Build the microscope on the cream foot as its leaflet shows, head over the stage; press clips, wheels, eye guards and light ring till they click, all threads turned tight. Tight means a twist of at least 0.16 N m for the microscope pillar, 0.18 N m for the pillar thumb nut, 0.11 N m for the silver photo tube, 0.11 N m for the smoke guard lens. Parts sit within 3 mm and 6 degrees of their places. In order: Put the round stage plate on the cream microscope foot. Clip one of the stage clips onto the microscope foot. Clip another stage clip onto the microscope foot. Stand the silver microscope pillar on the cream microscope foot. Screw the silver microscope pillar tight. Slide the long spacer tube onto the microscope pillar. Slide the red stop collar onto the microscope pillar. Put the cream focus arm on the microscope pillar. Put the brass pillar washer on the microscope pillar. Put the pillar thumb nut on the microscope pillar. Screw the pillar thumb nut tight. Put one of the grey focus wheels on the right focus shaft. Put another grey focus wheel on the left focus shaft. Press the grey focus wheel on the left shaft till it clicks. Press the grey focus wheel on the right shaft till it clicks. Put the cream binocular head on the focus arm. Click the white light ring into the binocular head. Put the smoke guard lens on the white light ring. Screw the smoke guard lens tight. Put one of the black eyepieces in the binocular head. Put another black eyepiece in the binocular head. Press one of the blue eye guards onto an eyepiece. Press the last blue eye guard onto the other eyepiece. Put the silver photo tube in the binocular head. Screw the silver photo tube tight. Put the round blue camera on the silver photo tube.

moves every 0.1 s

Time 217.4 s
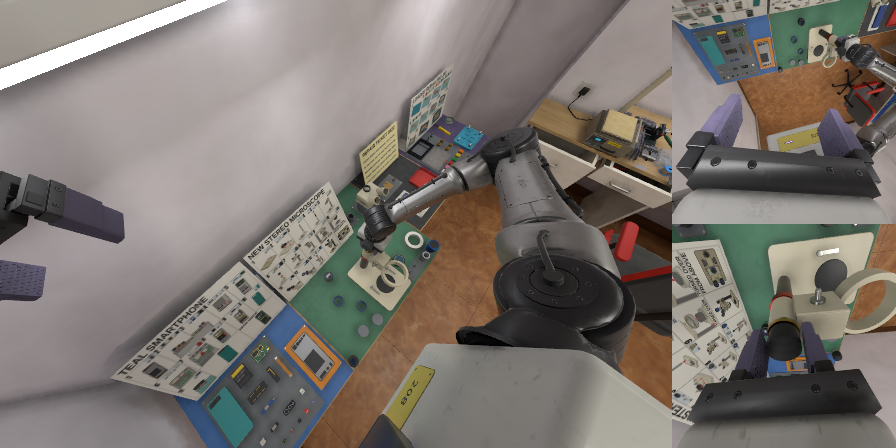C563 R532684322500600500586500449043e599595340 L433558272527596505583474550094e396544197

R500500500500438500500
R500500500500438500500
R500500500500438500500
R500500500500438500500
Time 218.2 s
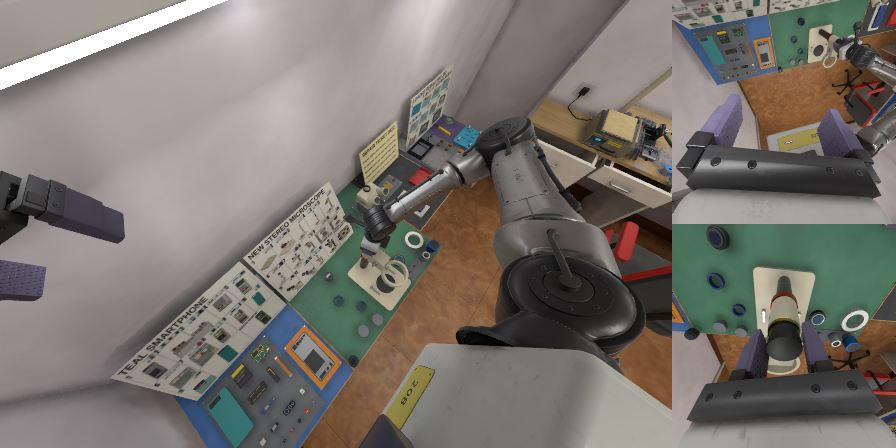C563 R532684322500600500544500590043e596591343 L433558272527596505583474550094e396544197

R500500500500459500500
hold
R500500500500516500500
R500500500500544500500
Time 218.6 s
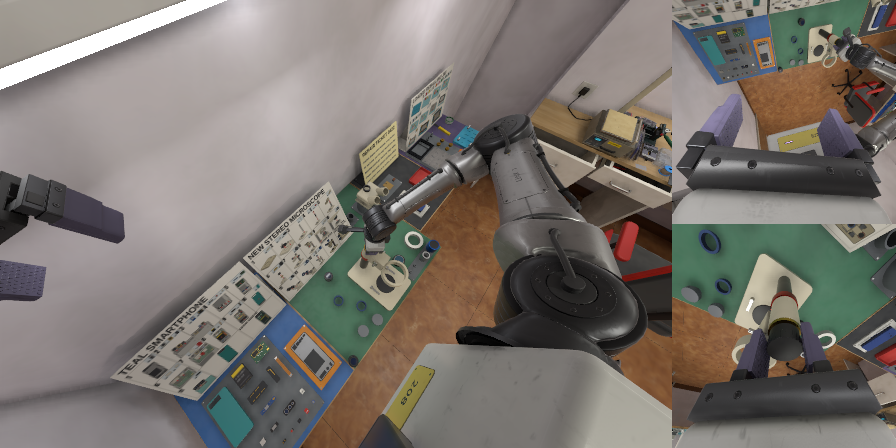C563 R532684323500600500507500600037e595590343 L433558272527596505583474550094e396544197

R500500499500559500500
R500500499500562500500
R500500499500562500500e504503498
R500500499500563500500
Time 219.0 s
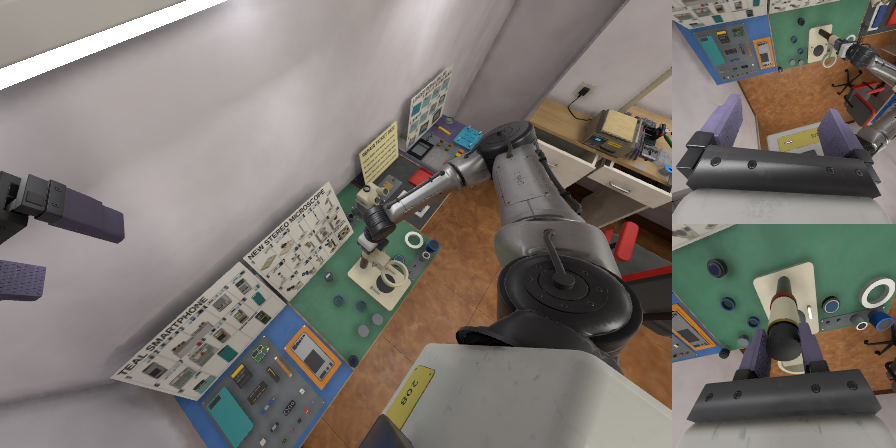C563 R532684323500600500580500560036e597593342 L433558272527596505583474550094e396544197

R500500499500563500500
R500500499500562500500
R500500499500562500500
R500500499500562500500
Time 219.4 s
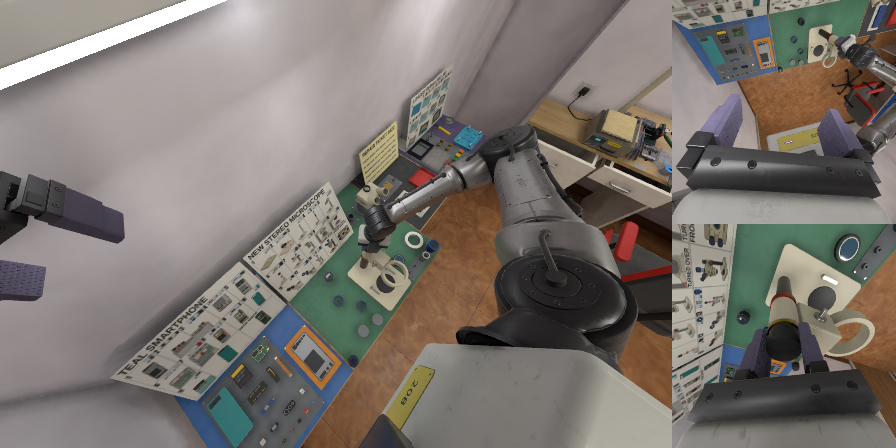C563 R532684323500600500597500476036e599595340 L433558272527596505583474550094e396544197

R500500499500562500500
R500500499500562500500e502503498
R500500499500562500500
R500500499500562500500
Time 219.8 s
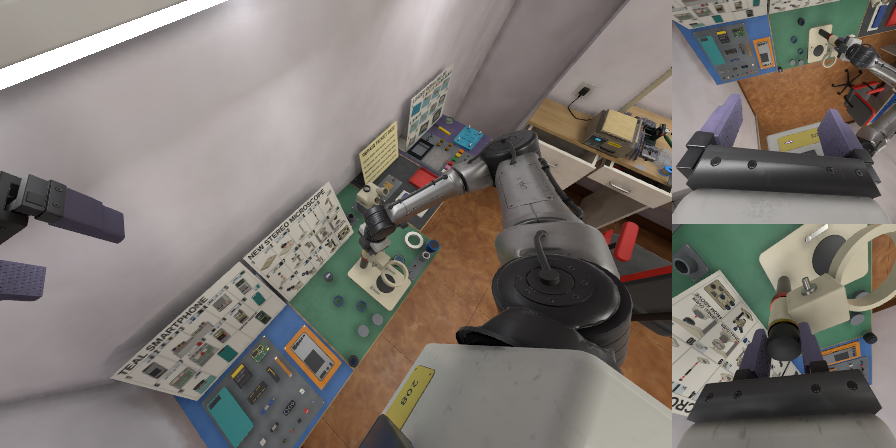C563 R532684322500600500543500410036e601597339 L433558272527596505583474550094e396544197

R500500499500561500500
R500500499500562500500
R500500500500562500500
R500500500500562500500
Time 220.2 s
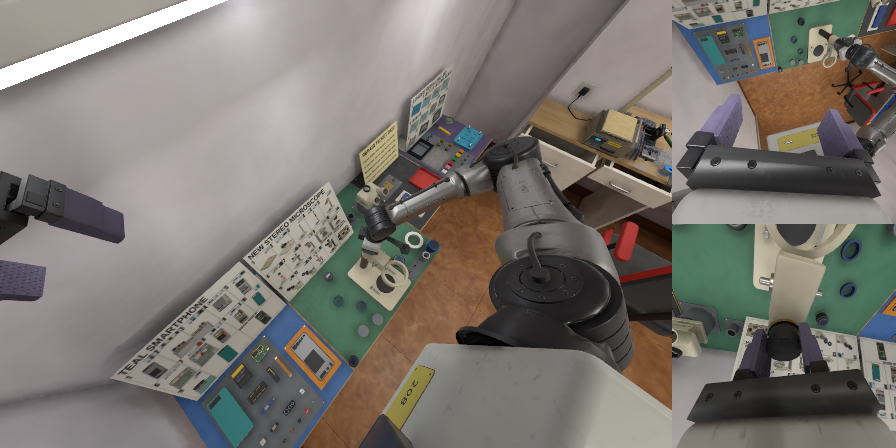C563 R532684322500600500457500410036e602599337 L433558271527596505583474550094e396544197

R500500500500562500500e501504498
R500500500500562500500
R500500500500562500500
R500500500500562500500
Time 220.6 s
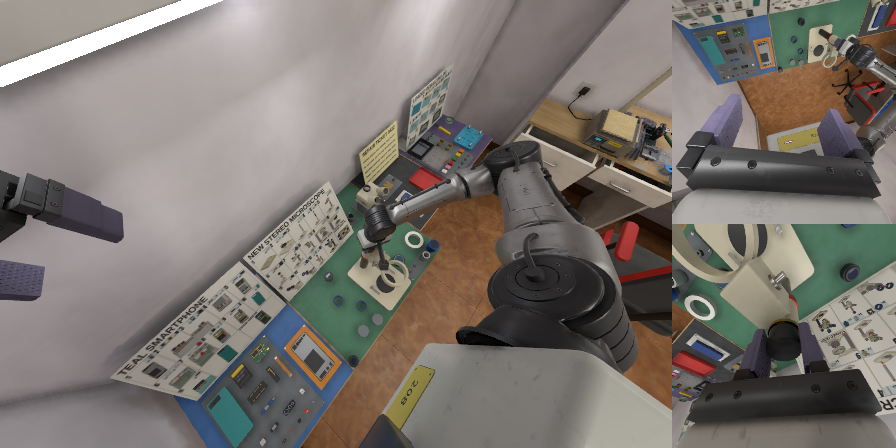C563 R532684322500600500403500476036e604601336 L433558271527596505583474550094e396543197

R500500500500562500500
R500500500500562500500
R500500500500562500500e502504497
R500500500500559500510
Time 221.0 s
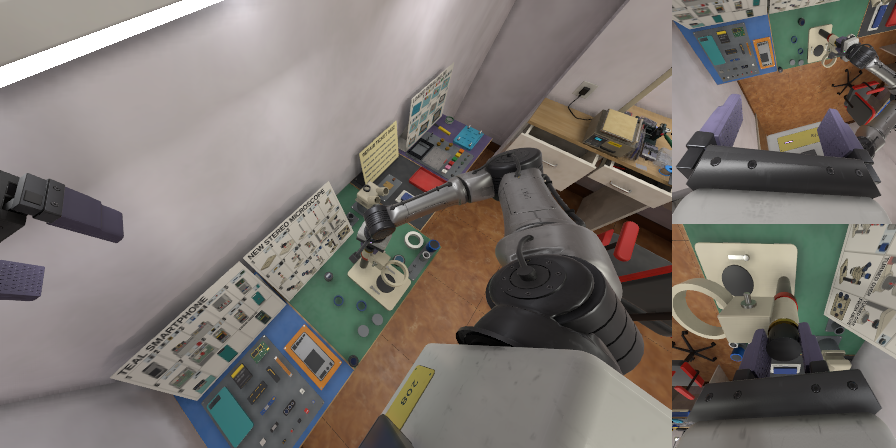C563 R532684322500600500420500560036e605603334 L433558271527596505583474550094e396543197

R500500500500541500507
R500500499500522500500
R500500500500508500500
R500500500
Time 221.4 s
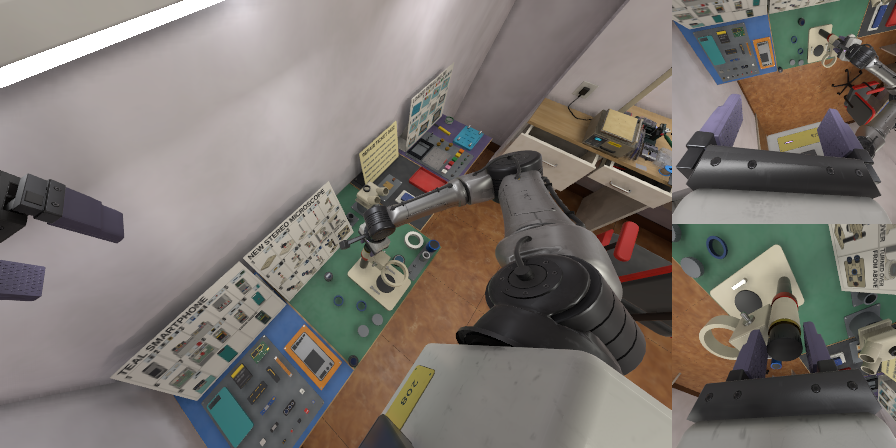C563 R532684322500600500450500586046e606604333 L433558271527596505583474550094e396543197

hold
hold
hold
hold
R500500500500475500500
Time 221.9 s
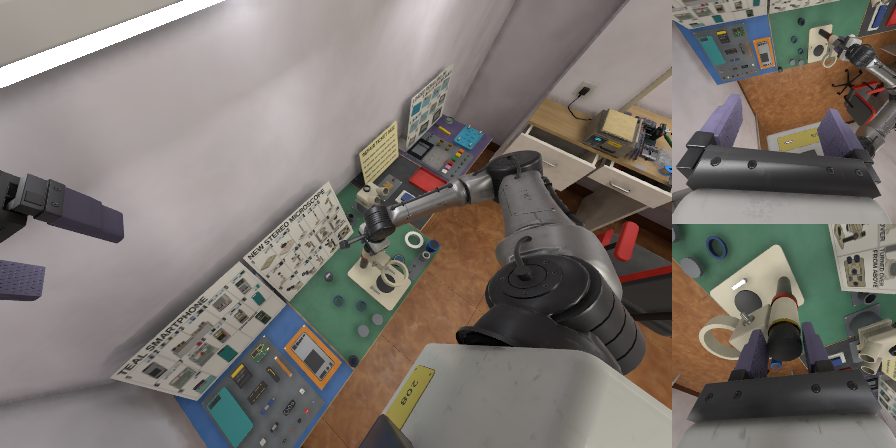C563 R532684322500600500448500585043e606604333 L433558271527596505583474550094e396543197

R500500500500451500500
R500500500500439500500
R500500500500438500500e495492506
R500500500500438500500
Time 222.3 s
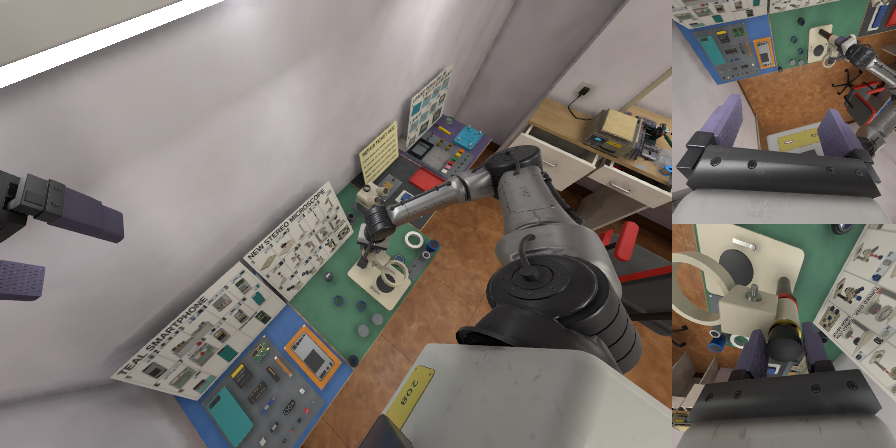C563 R532684322500600500401500516043e604602335 L433558271527596505583474550094e396543197

R500500501500438500500
R500500500500438500500
R500500500500438500500
R500500500500438499500
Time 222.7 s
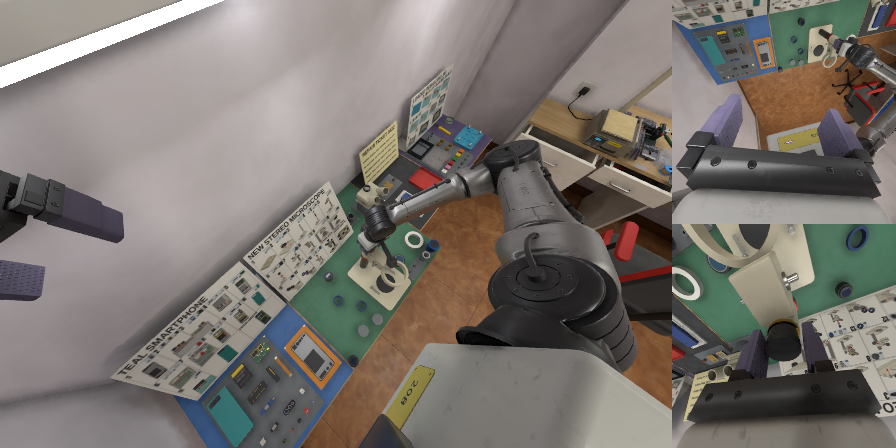C563 R532684322499600500425500433043e603600337 L433558272527596505583474550094e396543197

R500500500500439499500
R500500500500439500500e495493505
R501500500500438500500
R500500500500438500500
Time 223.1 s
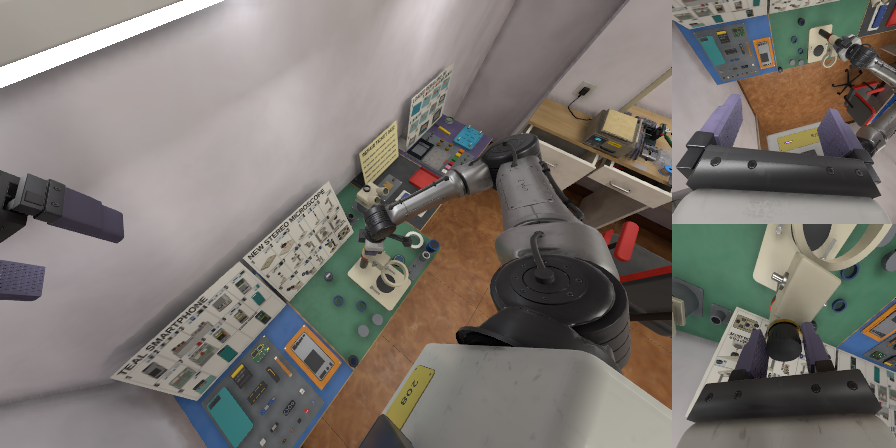C563 R532684323500600500504500400043e601598338 L433558272527596505583474550094e396543197

R500500499500438500500
R500500500500438500500
R500500501500438500500
R500500500500438500500e494492505
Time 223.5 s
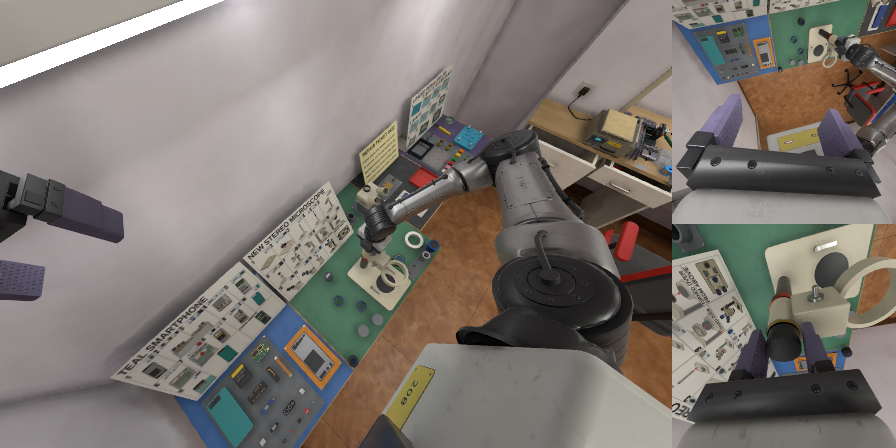C563 R532684322500600500580500440043e600596339 L433558272527596505583474550094e396543197

R500500500500438500500
R500499500500438500500
R500500500500438500500
R500500500500438500500
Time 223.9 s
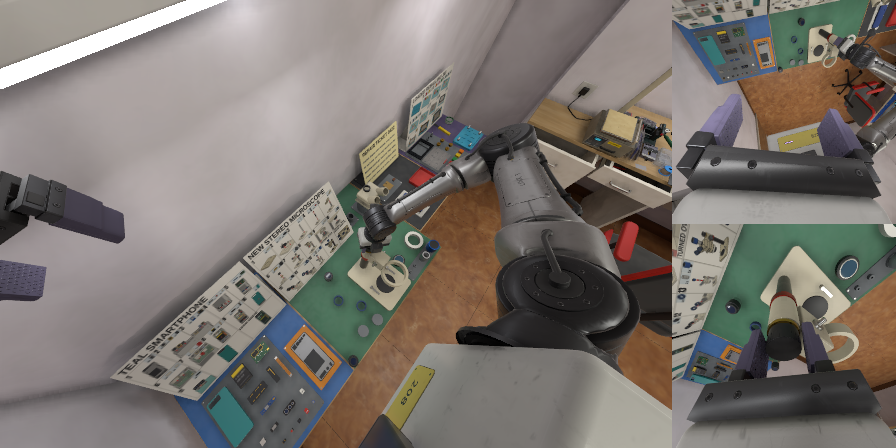C563 R532684322500600500597500524043e598594341 L433558271527596505583474550094e396544197

R500500500500439500500
R500500500500438500500
R500500500500438500500
R500500500500438500500e493492505
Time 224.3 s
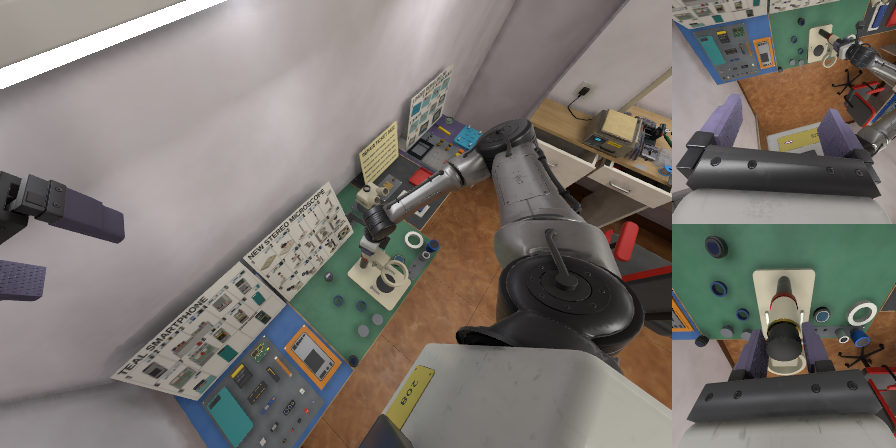C563 R532684322500600500543500590043e596592342 L433558272527596505583474550094e396544197

R500500500500442500479
R499499500500459500500
hold
R500500500500516500500
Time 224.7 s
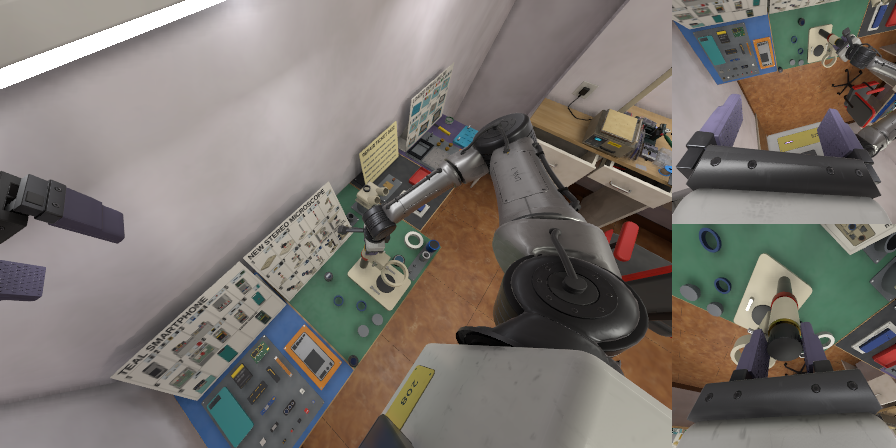C563 R532684322500600500499500600037e594590344 L433558271527596505583474550094e396544197

R500501500500544500500
R501501499500559500500
R500501499500562500500
R500501499500562500500
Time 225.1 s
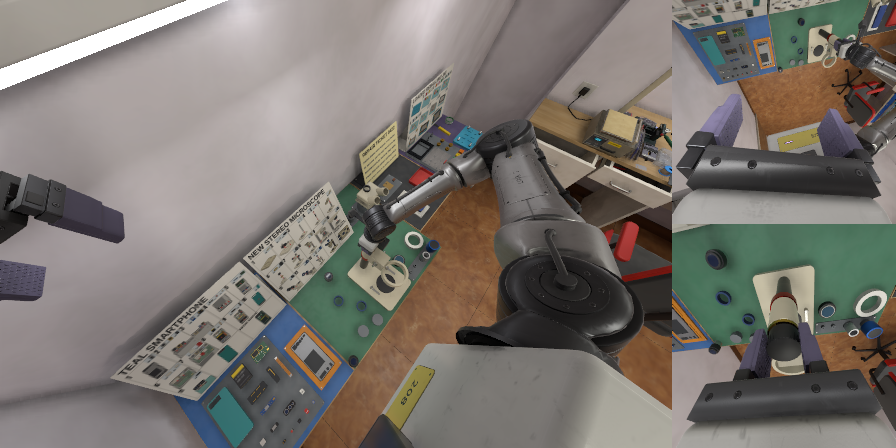C563 R532684323500600500572500569036e597592342 L433558272527596505583474550094e396544197

R500501499500561500500
R500501499500561500500e503504498
R500501499500561500500
R500501499500561500500
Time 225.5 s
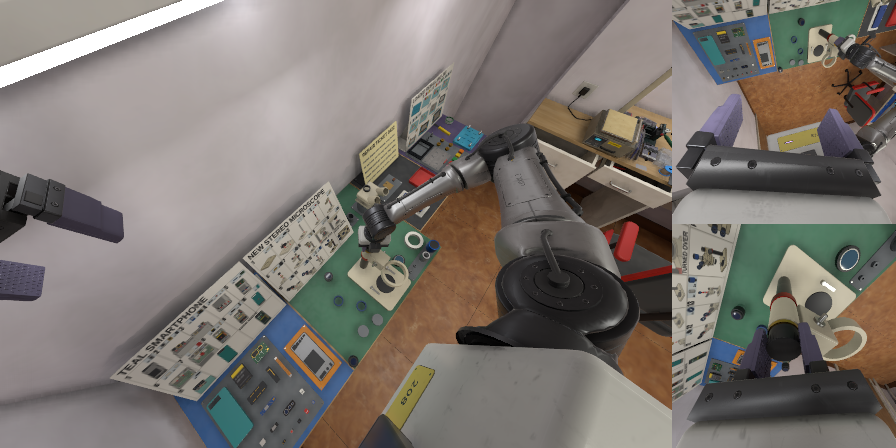C563 R532684323500600500599500489036e598594341 L433558272527596505583474550094e396543197

R500501499500562500500
R500501499500562500500
R500501499500561500500
R500501499500561500500
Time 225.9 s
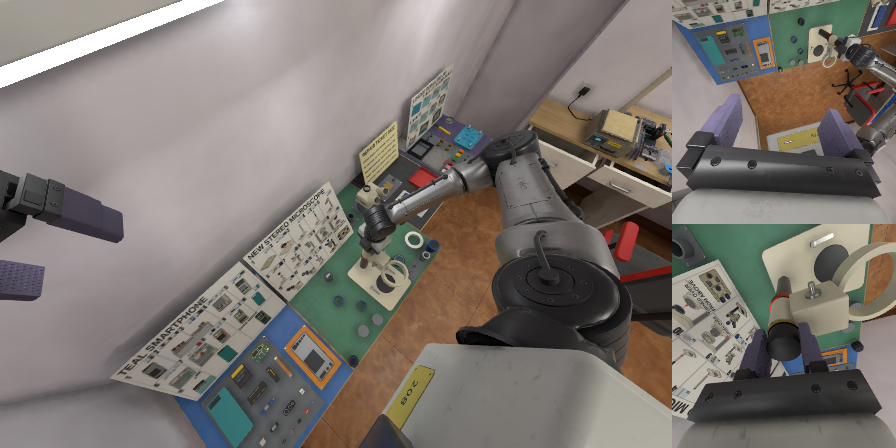C563 R532684323500600500555500416036e600596339 L433558272527596505583474550094e396543197

R500501499500561500500e502503498
R500501499500561500500
R500501499500561500500
R500501499500561500500
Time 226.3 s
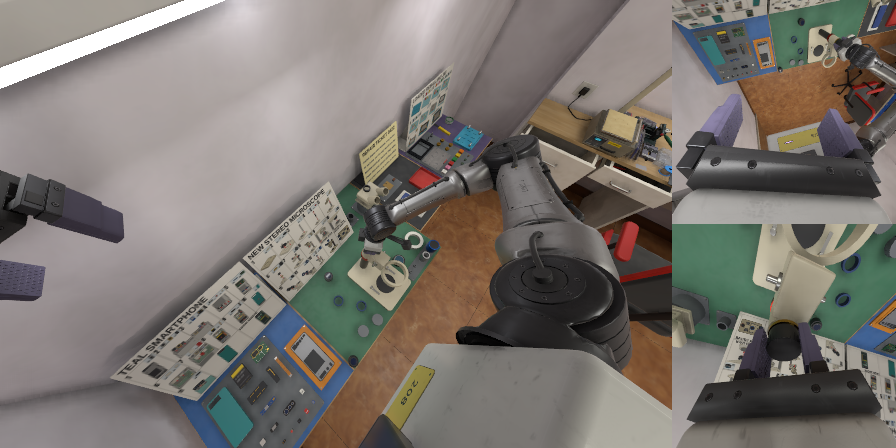C563 R532684322500600500471500404036e602598338 L433558272527596505583474550094e396543197

R500501500500562500500
R500501500500562500500
R500501500500562500500
R500501500500561500500e501503498
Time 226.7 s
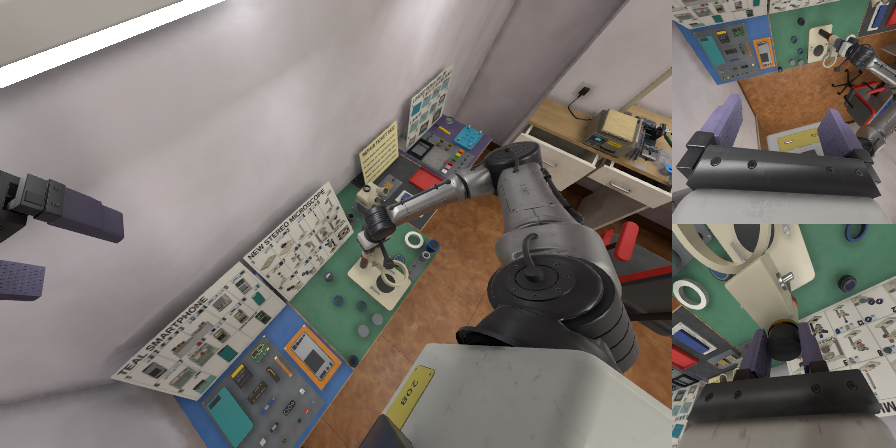C563 R532684322500600500408500461036e603601336 L433558272527596505583474550094e396543197

R500501500500561500500
R500501500500561500500
R500501500500561500500
R500501500500561500500
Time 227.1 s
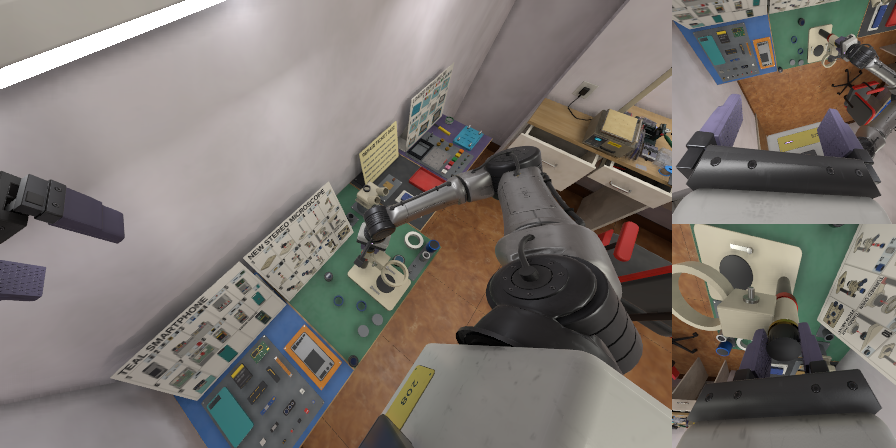C563 R532684322500600500411500545036e604603335 L433558271527596505583474550094e396544197

R500501500500558500510
R500501500500541500507
R500501500500522500500
R500501500500508500500
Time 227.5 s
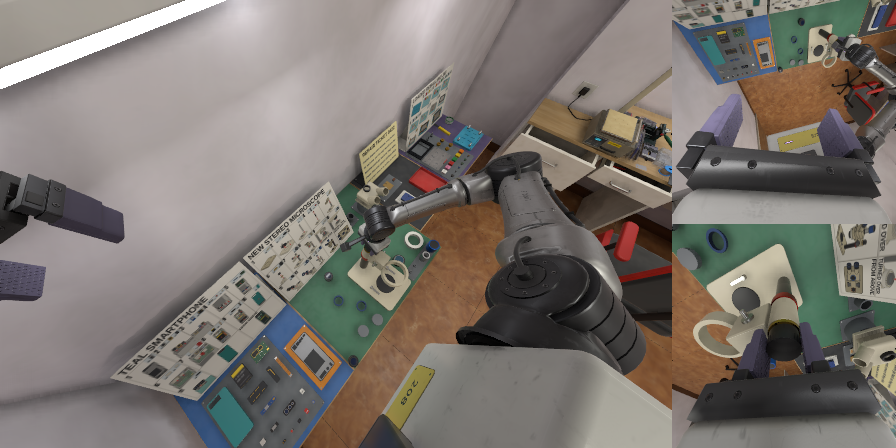C563 R532684322500600500443500582038e606605333 L433558272527596505583474550094e396544197

hold
R500499500500500500500
hold
R500500500
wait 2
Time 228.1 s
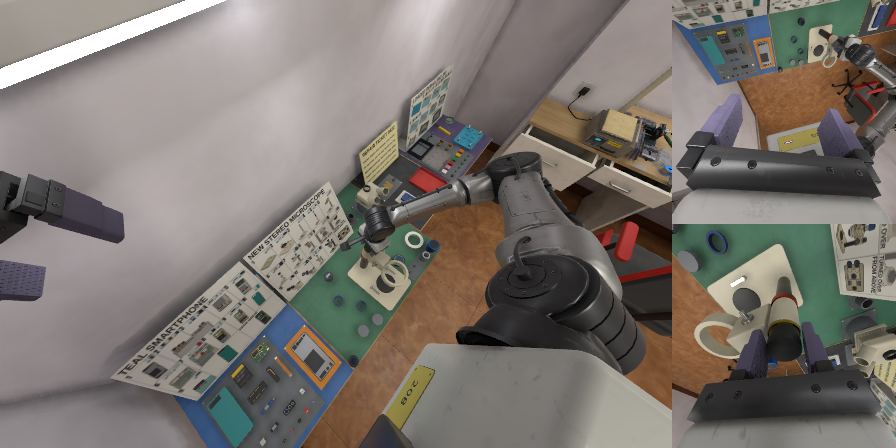C563 R532685322500600500445500583043e606605333 L433558271527596505583474550094e396544197

hold
R500500500500476500500e497495504
R500500500500452500500
R500499501500441500500
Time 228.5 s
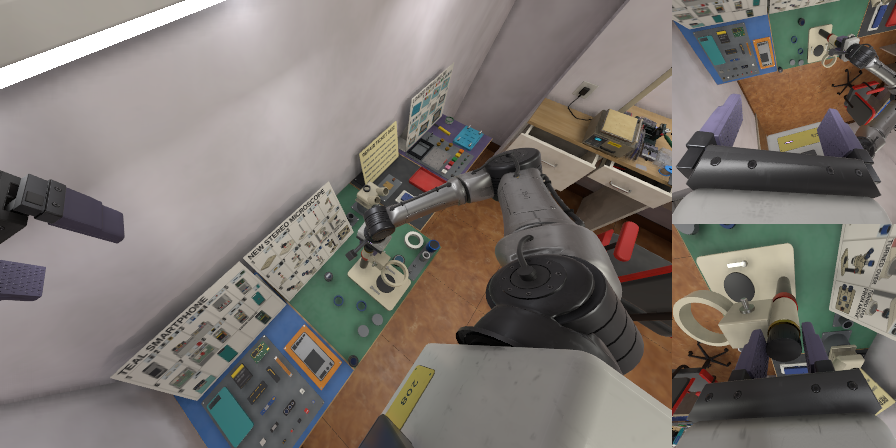C563 R532684323500600500415500553043e605603334 L433558272527596505583474550094e396544197

R500500499500441500500
R500500500500440500500
R500500500500440500500
R500500501500440500500
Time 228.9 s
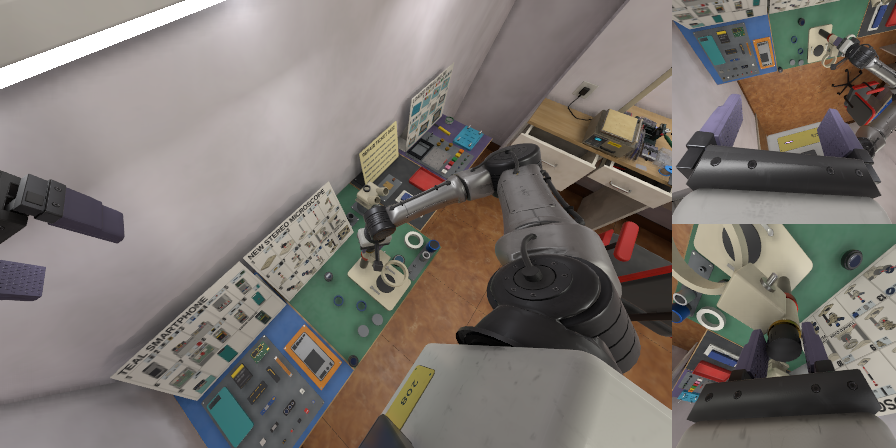C563 R532684322500600500404500471043e604602336 L433558272527596505583474550094e396543197

R500500500500440500500e495493505
R500500500500440500500
R500499500500440500500
R500500499500440499500
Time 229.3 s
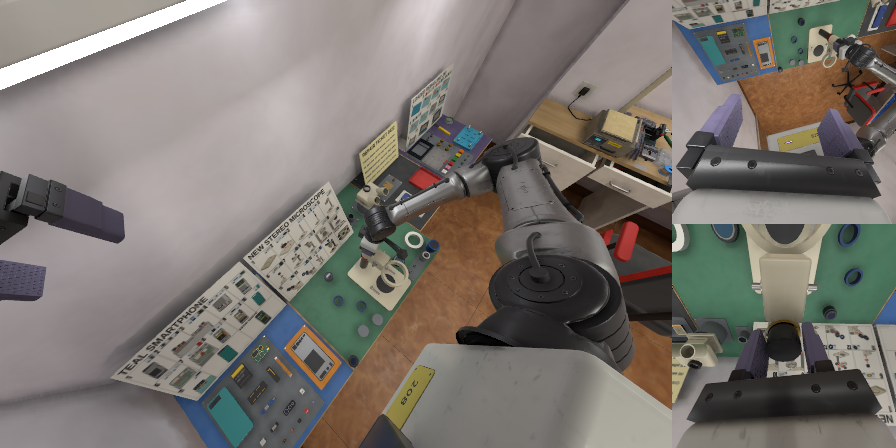C563 R532684322499600500460500408043e602599337 L433558271527596505583474550094e396544197

R500500500500441500500
R500500500500440500500
R501500501500440500500e496492505
R500500500500440500500
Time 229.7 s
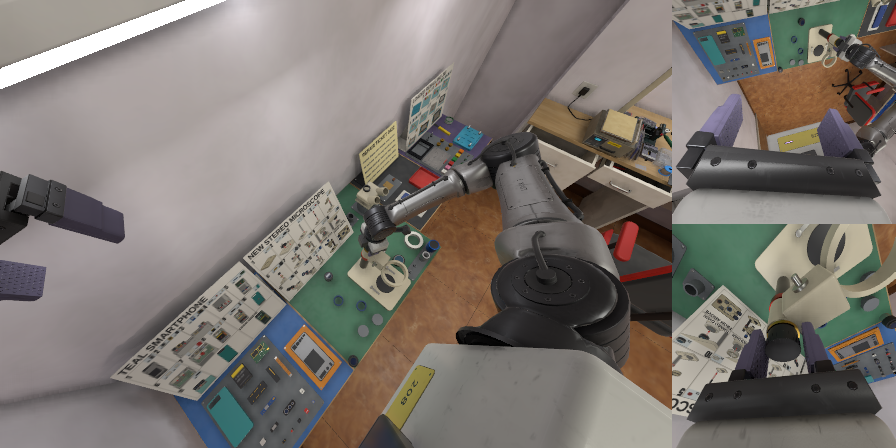C563 R532685322500600500543500410043e601597339 L433558271527596505583474550094e396544197

R499500500500440500500
R500500499500440500500
R500500500500440500500
R500500501500440500500
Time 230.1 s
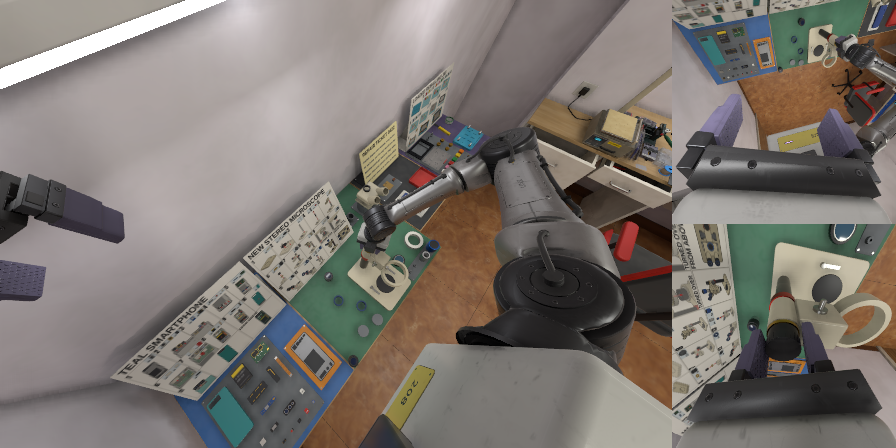C563 R532685322500600500596500473043e599595340 L433558272527596505583474550094e396544197

R500500500500440500500
R500500499500440500500e495494504
R500500500500440500500
R500500501500441500500
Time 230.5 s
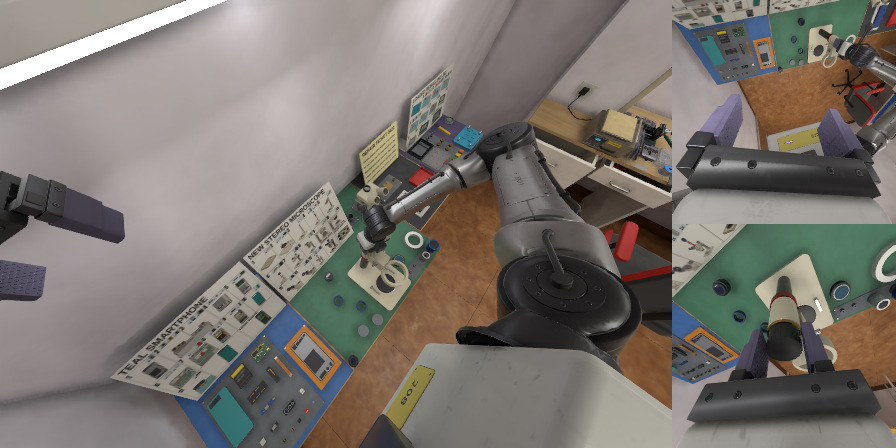C563 R532685322500600500589500546043e597593342 L433558272527596505583474550094e396544197

R500500500500444500479
R500500499500460500500
hold
R500500500500516500500
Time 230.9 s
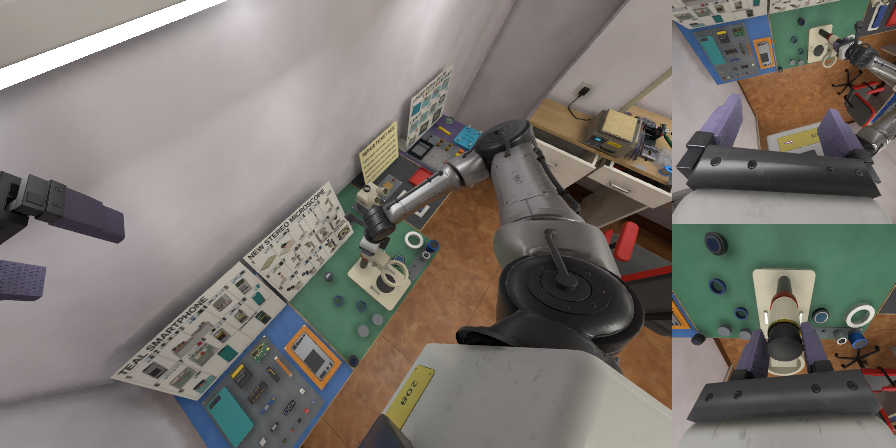C563 R532685322500600500552500586037e596592342 L433558272527596505583474550094e396544197

R500500501500544500500e502501499
R500500499500558500500
R500500500500561500500
R500500500500561500500
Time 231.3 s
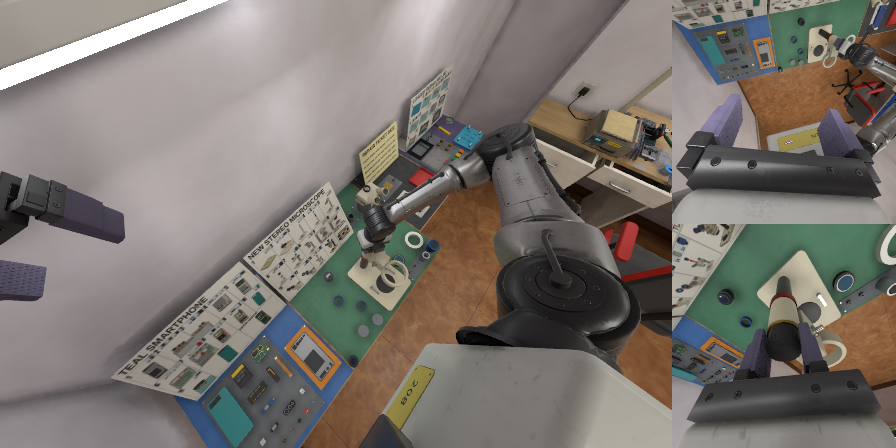C563 R532685322500600500598500522036e597594341 L433558271527596505583474550094e396544197

R500500500500561500500
R500500500500561500500
R500500500500561500500
R500500500500561500500e503503498
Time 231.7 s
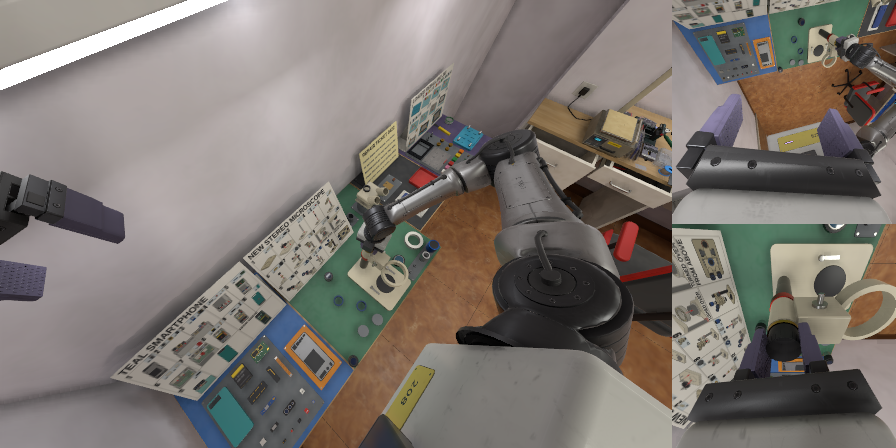C563 R532685322500600500579500439036e600596340 L433558271527596505583474550094e396544197

R500500500500561500500
R500500500500561500500
R500500500500561500500
R500500500500561500500
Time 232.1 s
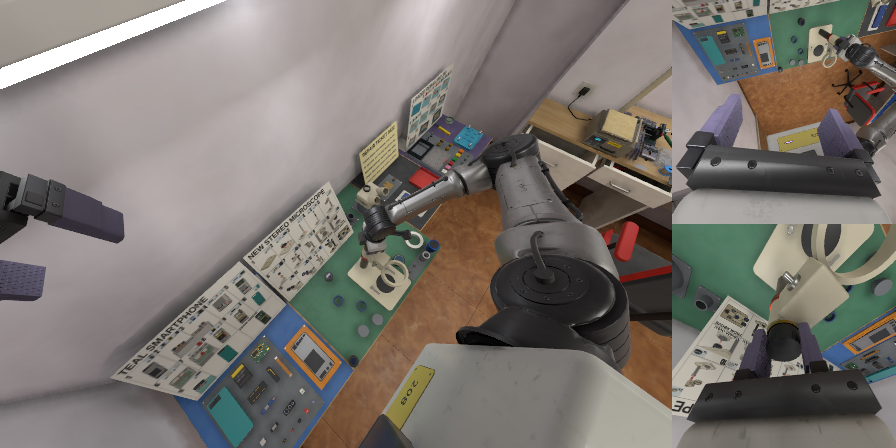C563 R532685323500600500505500400036e601598338 L433558271527596505583474550094e396544197

R500500499500561500500
R500500499500561500500e502503498
R500500499500561500500
R500500499500562500500
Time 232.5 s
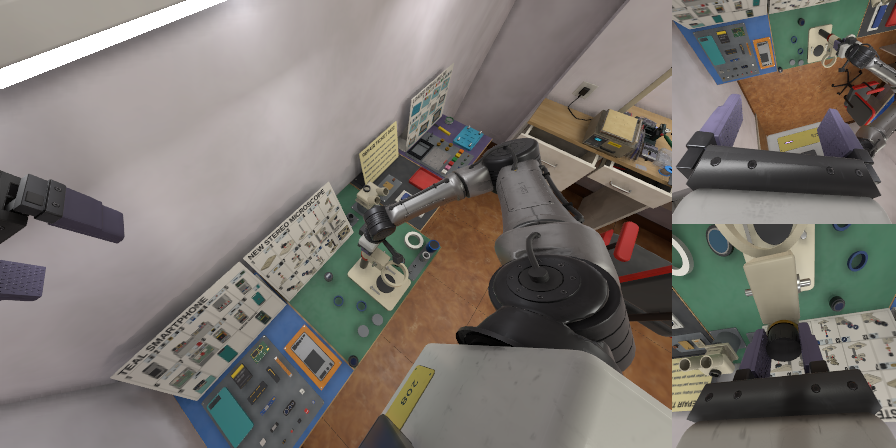C563 R532685323499600500427500432036e602600337 L433558272527596505583474550094e396544197

R500500499500562500500
R500500499500561500500
R500500499500561500500
R500500499500561500500
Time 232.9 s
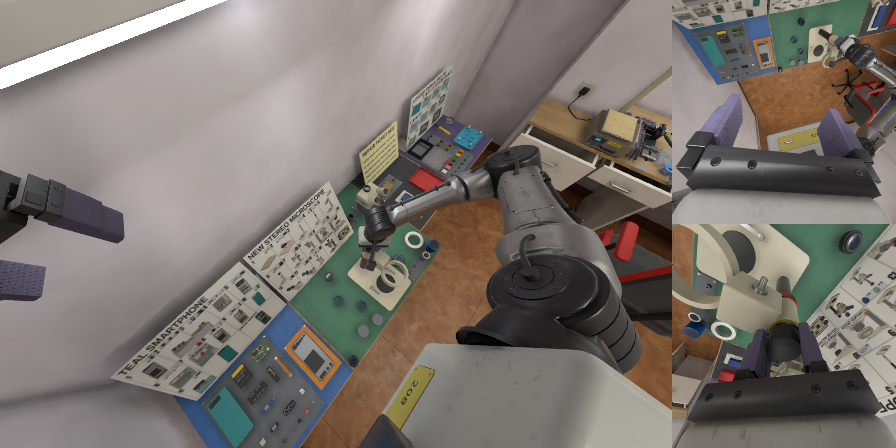C563 R532685323500600501400500501036e604602335 L433558272527596505583474550094e396544197

R500500499499560500500e502504497
R500500499499552500500
R500500499500541500500
R500500499500530500500
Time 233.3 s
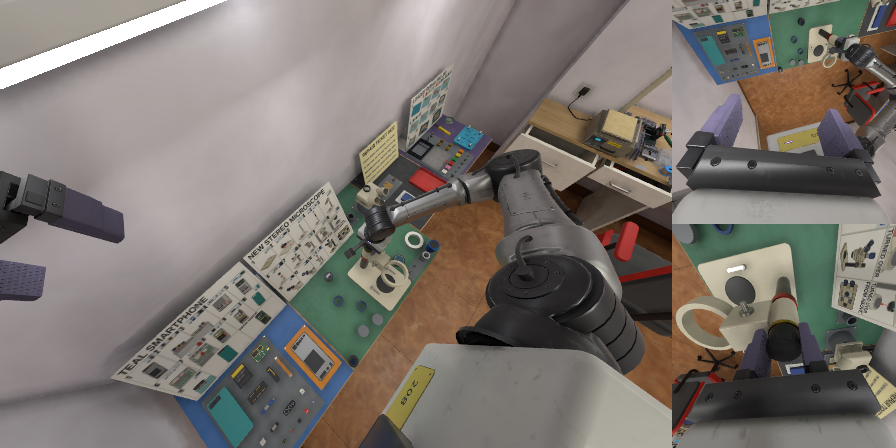C563 R532685323500600501429500571036e605604334 L433558272527596505583474550094e396544197

R500500499500521500500
R500500499500513500500
hold
hold
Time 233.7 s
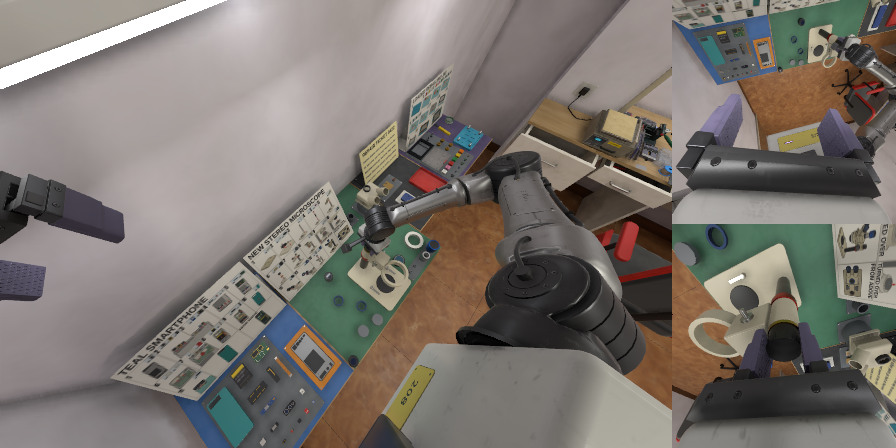C563 R532685323500600501440500580036e605605333 L433558272527596505583474550094e396544197

hold
R500500499500501500510
hold
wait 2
R500500500500501500500
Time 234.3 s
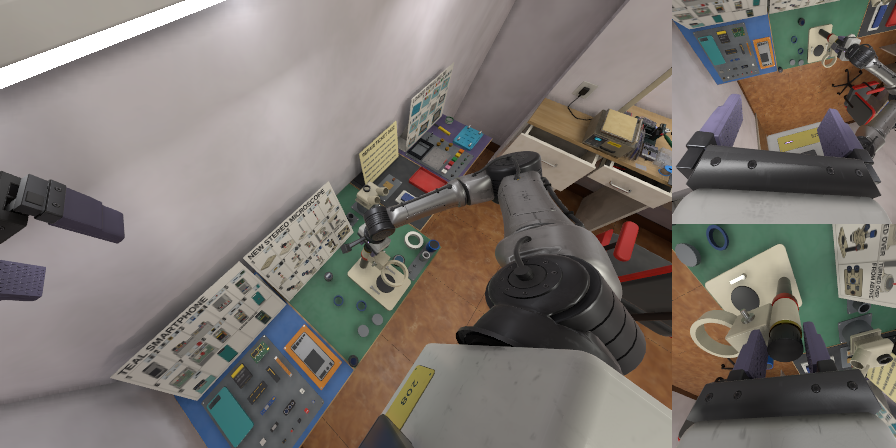C563 R532685322500600500440500580046e605605333 L433558271527596505583474550094e396544197

hold
hold
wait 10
R500494500
R500488499
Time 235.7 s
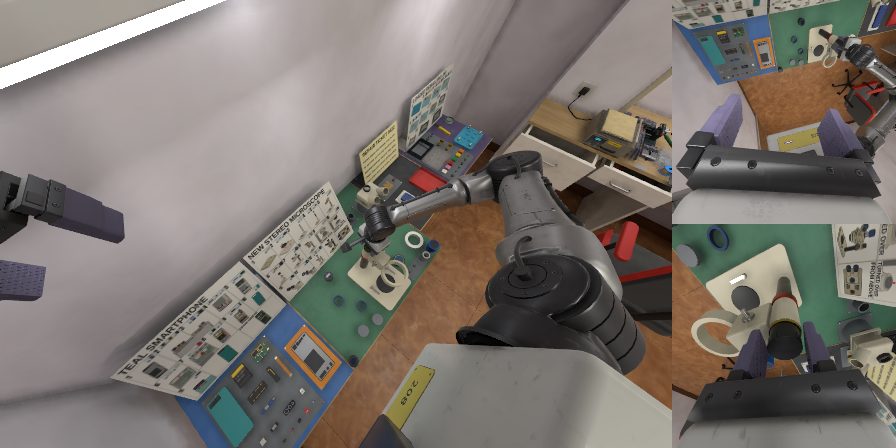C563 R532683322500600500441500580046e606604333 L433558271527596505583474550094e396544197

R500479498500498499500
R500474494499494498500
R500475486497483494500
R500481477496473491510
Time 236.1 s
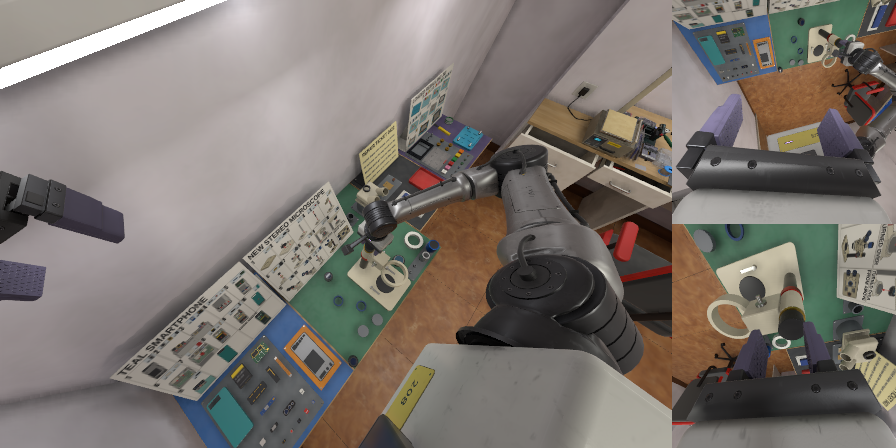C563 R532674318506600499428505570046e606601335 L433558272527596505583474550094e396544197

R500489470494464488500e478511506
R500495468491459487500e473515506
R500500467489458487500e469519504
R500504466487458487500
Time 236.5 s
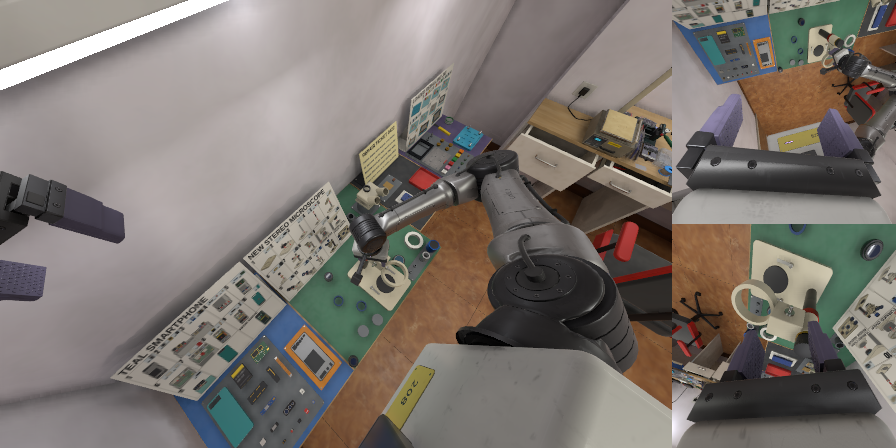C563 R532672307522597495406523526056e596607337 L433558272527596505583474550094e396544197

R500509466484459488500
R500513466482459488500
R501519466480460489500
R501525466478461489500
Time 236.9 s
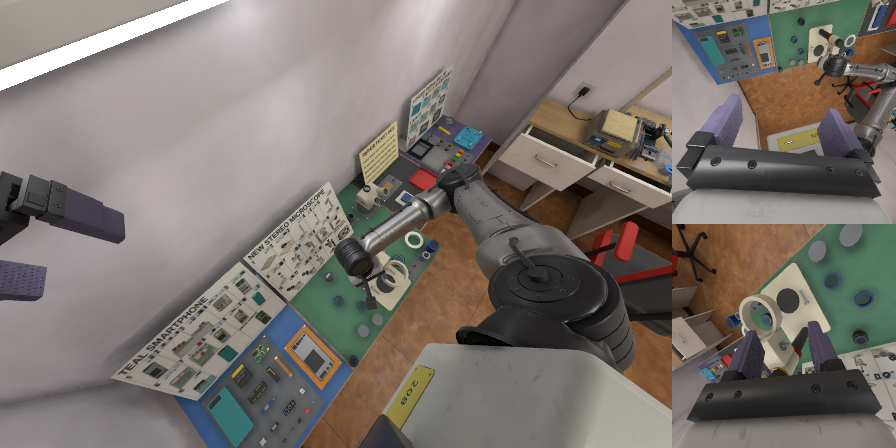C563 R532678291545589490418537456056e582618335 L433558271527596505583474550094e396544197

R502532467476463490500
R503539467475465490500
R504548468475468491500e468529481
R504556471476471492500e468529477
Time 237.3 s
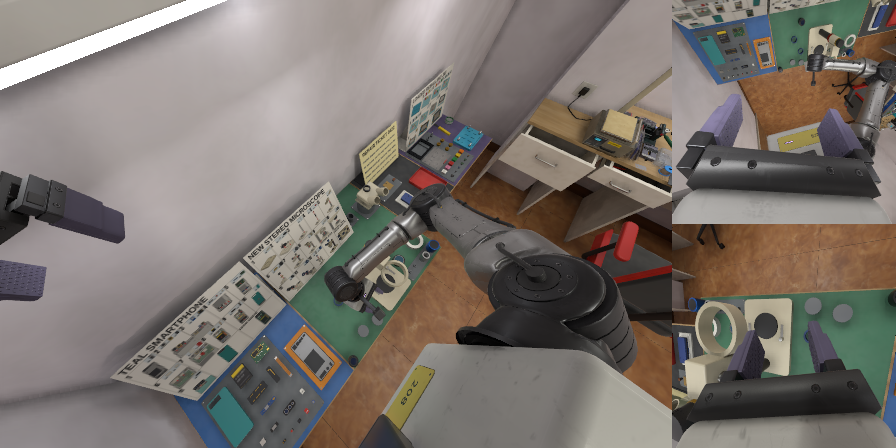C563 R533696278562577487456521413056e568630329 L433558271527596505583474550094e396544197

R504561476478477494500e473529473
R505563480482482496500e477528470
R507561485488488498500
R508554489493493499500
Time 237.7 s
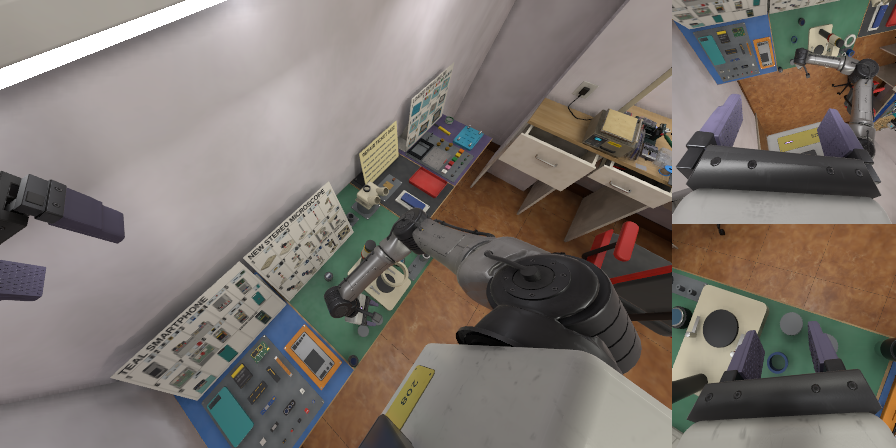C563 R536721270570570486478502402056e558641317 L433558271527596505583474550094e396544197

R508537494497497500500
R507521497
R503508500500500501500
R501502500
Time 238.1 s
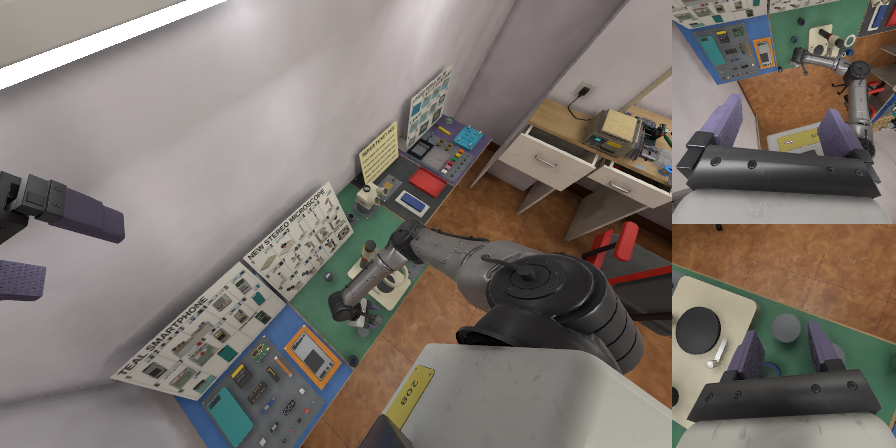C563 R538730269570569485480500402056e557645311 L433558271527596505583474550094e396544197

hold
hold
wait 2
R502503499
R505506498
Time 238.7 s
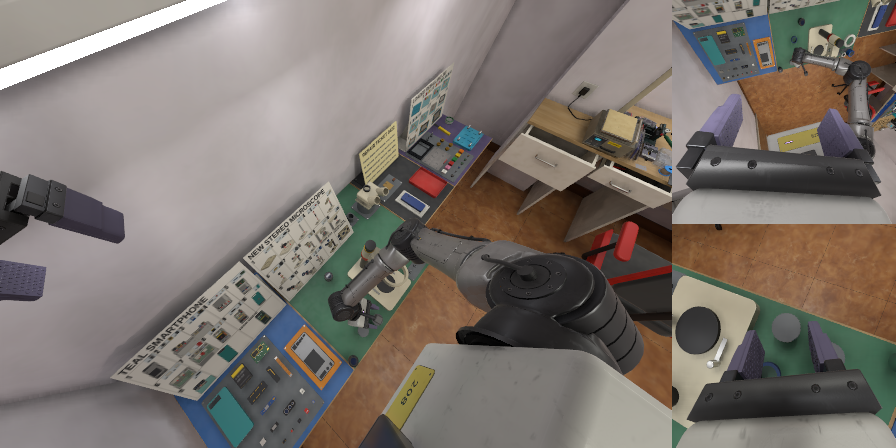C563 R538730269570570486480500402056e557645311 L433558272527596505583474550094e396544197

R510511497
R513514496
R514515497500499500500
R513514497
